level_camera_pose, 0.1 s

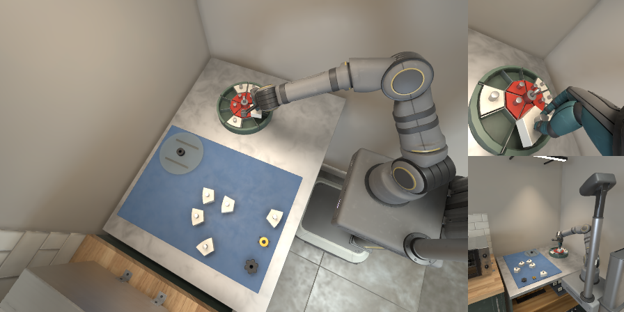R 8 738 487, 0 100 -1, -22 1 98, 3, tips 12 28 105, 13 51 106, 5 37 56. Base. Camera 855, -10 93 36, 99 10 0
R502685372500600499478501598003t500500500i500500500m500500500 B500500500

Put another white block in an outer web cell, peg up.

R509686381500600500495500600000t501508498i501493498
